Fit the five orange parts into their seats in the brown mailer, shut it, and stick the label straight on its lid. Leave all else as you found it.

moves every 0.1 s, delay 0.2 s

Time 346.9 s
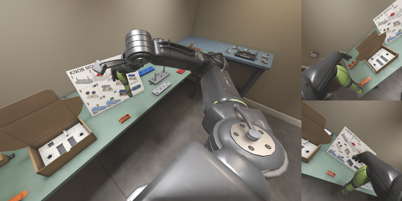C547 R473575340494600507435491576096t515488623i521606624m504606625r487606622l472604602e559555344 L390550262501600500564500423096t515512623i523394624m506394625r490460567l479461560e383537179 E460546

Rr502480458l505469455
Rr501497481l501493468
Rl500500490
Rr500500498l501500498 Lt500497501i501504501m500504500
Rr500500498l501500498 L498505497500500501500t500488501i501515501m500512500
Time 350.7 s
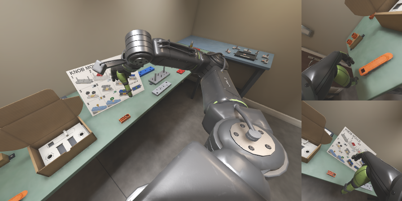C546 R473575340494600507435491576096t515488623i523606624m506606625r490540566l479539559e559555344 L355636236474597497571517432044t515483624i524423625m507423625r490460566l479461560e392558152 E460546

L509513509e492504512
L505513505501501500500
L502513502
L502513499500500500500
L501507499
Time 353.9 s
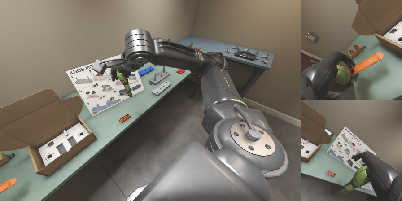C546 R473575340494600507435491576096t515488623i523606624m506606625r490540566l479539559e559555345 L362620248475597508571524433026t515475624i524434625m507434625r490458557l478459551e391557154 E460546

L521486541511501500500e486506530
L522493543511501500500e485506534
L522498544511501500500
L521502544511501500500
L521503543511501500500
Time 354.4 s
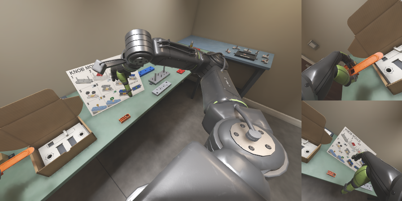C546 R473575340494600507435491576096t515488623i523606624m506606625r490540566l479539559e559555344 L371612269476593526570535438026t515475624i524434625m506434625r490457556l478459551e385560167 E460546

L520502542511501500500
L517504539510501501500
L507514528506501501500e500514527
L498525517503501500500
L494527509
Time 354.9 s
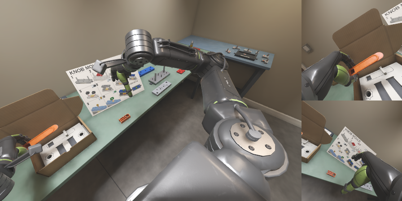C547 R473575340494600507435491576096t515488623i523606624m506606625r490540566l479539559e559555344 L382615295476586545568548445026t515475624i524434625m506434625r490457556l478459551e381569188 E460546

L494523505
L496513502
L499505500
L500500500
hold
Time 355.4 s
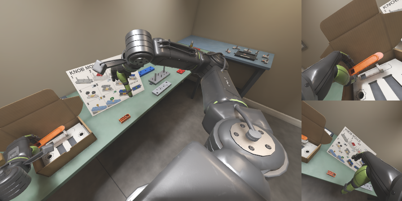C547 R473575340494600507435491576096t515488623i523606624m506606625r490540566l479539559e559555344 L379626299477586546568548445026t515475624i524434625m506434625r490457556l478459551e382575193 E460546

hold
L500499499
hold
L500500498
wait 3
L502504503501501500500
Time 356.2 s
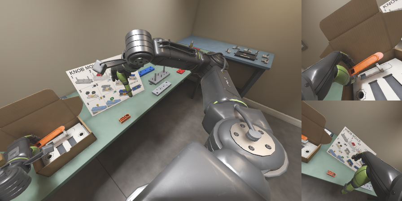C547 R473575340494600507435491576096t515488623i523606624m506606625r490540566l479539559e559555344 L379627299477586546568548445026t515475624i524434625m506434625r490457556l478459551e382576193 E460546

L504509507503502500500
L504510508504502500500
L503509507503502500500
L501509505503502499500
L499508503503501498500e501503503
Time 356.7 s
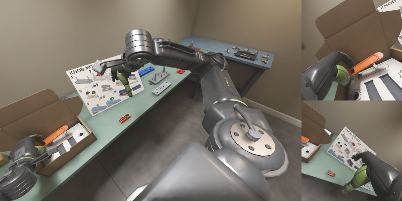C547 R473575340494600507435491576096t515488623i523606624m506606625r490540566l479539559e559555344 L380631302478584550567550445026t515475624i524434625m506434625r490457556l478459551e383579195 E460546

L499506501
L499504500
L501503500
L501501499
L501499497
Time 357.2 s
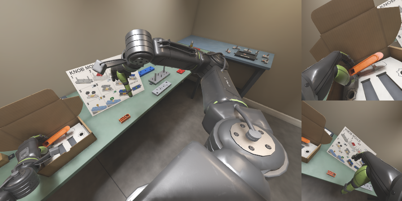C547 R473575340494600507435491576096t515488623i523606624m506606625r490540566l479539559e559555344 L380635303480583553567550446026t515475624i524434625m506434625r490457556l478459551e384581196 E460546

L501499495
L501499494499500501500
L501499495498499501500
L502499499495498502500
L503499503491497503500
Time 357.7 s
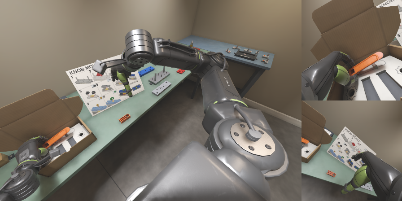C547 R473575340494600507435491576096t515488623i523606624m506606625r490540566l479539559e559555344 L380635302479583552567551445026t515475624i524434625m506434625r490457556l478459551e384581195 E460546

L503500505487496503500
L502501505486496502500
L502500503490498501500
L501499501496499501500
hold
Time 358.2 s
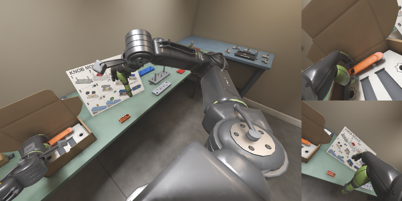C547 R473575340494600507435491576096t515488623i523606624m506606625r490540566l479539559e559555344 L380636303473590534568542440026t515475624i524434625m506434625r490457556l478459551e384579203 E460546

hold
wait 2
Lt501491498i499505499m500504499
Lt500499500i500501500m500501500
L501498498t500502500i500498500m500498500
L502497497t500504500i500496500m500496500
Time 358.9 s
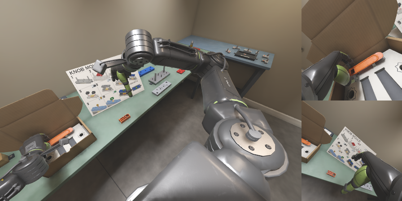C547 R473575340494600507435491576096t515488623i523606624m506606625r490540566l479539559e559555344 L380636303472591532568542440026t515475624i524434625m506434625r490457556l478459551e384579205 E460546

L503497497i500496500m500496500
L503496497t500502500i500496500m500496500r500501501l500500501
L504491496t501500500r500502504e498494499
L504483495t500499500r500501503l501502505e497491498
L504483496r500501506l500501503e497492497
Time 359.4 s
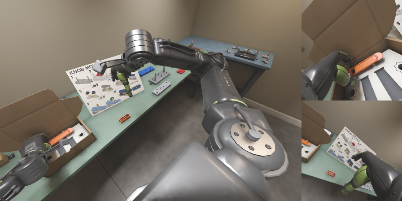C547 R473575340494600507435491576096t515488623i523606624m506606625r490540566l479539559e559555344 L382635302472591532568542440035t515479624i524429625m506429625r490458557l478459552e384579204 E460546

L502491498r500501505l501503504e498495499
L501496499r500500504l501502503
Lr500500502l501501503
Lr500500502
hold
Ll500499501
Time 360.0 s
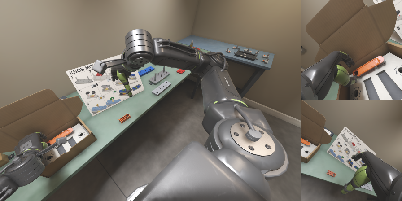C547 R473575340494600507435491576096t515488623i523606624m506606625r490540566l479539559e559555344 L383630301472591532568542440035t515478624i524428625m506428625r490459564l479462558e382575203 E460546

L499502499
L498507500500501499500
L497510500
L497510501500501499500
L497508501
L498507501
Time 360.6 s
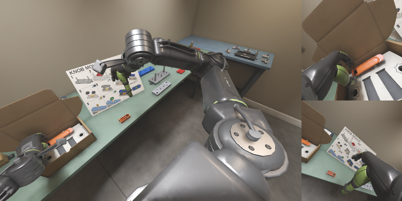C547 R473575340494600507435491576096t515488623i523606624m506606625r490540566l479539559e559555344 L382633301474591532568541439035t515478624i524428625m506428625r490459565l479461559e383576203 E460546

L499505501
hold
hold
Lt500496500i500505500m500505500
hold
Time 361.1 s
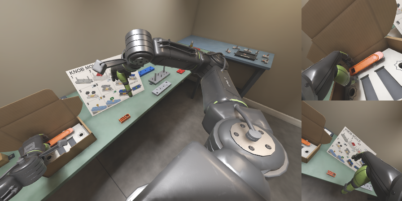C547 R473575340494600507435491576096t515488623i523606624m506606625r490540566l479539559e559555344 L381636302474591532568541439035t515478624i524428625m506428625r490459565l479461559e383578203 E460546

Lt500496500i500505500m500505500
Lt500501500i500506500m500501500
Lt500497499i500502499m500502499
Lt501491498i499504499m500504499r500500498l500500498
Lt501485496i499505498m500506498r500500497
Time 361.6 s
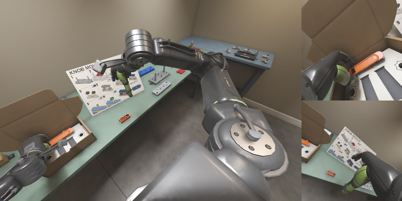C547 R473575340494600507435491576096t515488623i523606624m506606625r490540566l479539559e559555344 L381636302474591532568541439028t515476624i524432626m506432625r490459565l479461559e383578203 E460546

Ll501500497
Lt501486497i499507498m500506498r500500497
Lr500500497l501499498
Lm500505498l500500498
Lt501490498i500506499m499506499r500500497l500500498
